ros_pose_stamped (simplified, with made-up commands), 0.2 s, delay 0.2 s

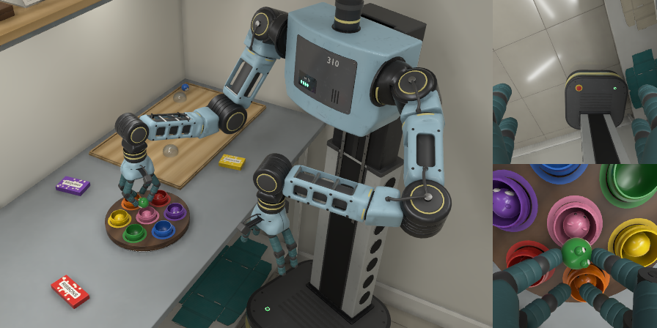R 504 -273 69, -1 -1 -100, 99 -16 -1, 23, tips 18 -18 131, 19 22 131, -19 12 129, -19 -12 128. L 411 151 135, 0 0 -100, 0 -100 0, 112, tips 19 66 131, 19 -66 131, -19 -66 131, -19 66 131. Base. Camera 1042 808 1051, -52 -61 -59, -77 64 2
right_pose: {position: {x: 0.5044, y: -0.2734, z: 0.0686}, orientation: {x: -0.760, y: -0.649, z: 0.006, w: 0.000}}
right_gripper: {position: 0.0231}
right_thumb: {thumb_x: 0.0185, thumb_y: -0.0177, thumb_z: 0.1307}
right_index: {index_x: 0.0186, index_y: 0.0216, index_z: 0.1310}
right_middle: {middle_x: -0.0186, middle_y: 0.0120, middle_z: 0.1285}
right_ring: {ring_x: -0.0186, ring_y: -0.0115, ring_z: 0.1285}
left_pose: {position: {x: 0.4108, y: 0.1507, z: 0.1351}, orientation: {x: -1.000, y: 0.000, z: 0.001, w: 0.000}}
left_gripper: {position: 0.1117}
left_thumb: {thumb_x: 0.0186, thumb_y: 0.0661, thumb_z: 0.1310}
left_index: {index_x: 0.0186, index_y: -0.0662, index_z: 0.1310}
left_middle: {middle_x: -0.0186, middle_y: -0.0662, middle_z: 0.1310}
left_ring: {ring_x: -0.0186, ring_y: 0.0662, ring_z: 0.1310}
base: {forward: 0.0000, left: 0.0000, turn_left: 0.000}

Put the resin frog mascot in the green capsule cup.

right_pose: {position: {x: 0.5709, y: -0.2155, z: 0.0688}, orientation: {x: -0.726, y: -0.688, z: 0.000, w: 0.001}}
right_gripper: {position: 0.0085}
right_thumb: {thumb_x: 0.0185, thumb_y: -0.0124, thumb_z: 0.1292}
right_index: {index_x: 0.0186, index_y: 0.0128, index_z: 0.1284}
right_middle: {middle_x: -0.0186, middle_y: 0.0119, middle_z: 0.1280}
right_ring: {ring_x: -0.0186, ring_y: -0.0116, ring_z: 0.1282}
left_pose: {position: {x: 0.4109, y: 0.1510, z: 0.1350}, orientation: {x: -1.000, y: 0.000, z: 0.001, w: 0.000}}
base: {forward: 0.0001, left: 0.0000, turn_left: 0.000}
